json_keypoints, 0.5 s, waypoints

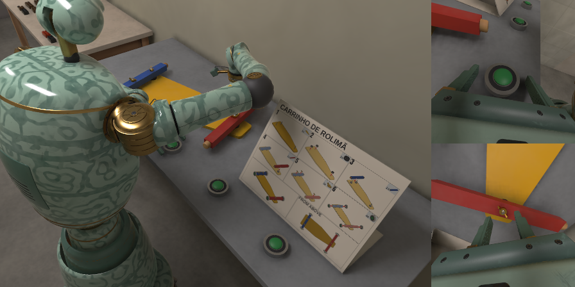R 570 -195 904, 0 0 -100, 85 53 0, 46. L 335 -83 819, -6 -86 -50, -100 7 1, 96. Base. Camera -288 -768 1648, 59 46 -67, 62 -79 1
{"right": {"points": [570.0, -195.2, 1023.8, 542.0, -212.5, 903.8, 597.5, -177.7, 903.7]}, "left": {"points": [342.3, 21.1, 878.6, 276.6, -78.8, 819.5, 392.8, -86.4, 817.9]}, "base": [0.0, 0.0, 0.000]}

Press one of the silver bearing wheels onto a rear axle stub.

{"right": {"points": [569.6, -194.9, 1023.7, 541.5, -211.9, 903.7, 597.5, -178.0, 903.7]}, "left": {"points": [343.1, 21.3, 876.3, 297.5, -79.8, 816.7, 373.8, -84.7, 815.7]}, "base": [0.0, 0.1, 0.000]}
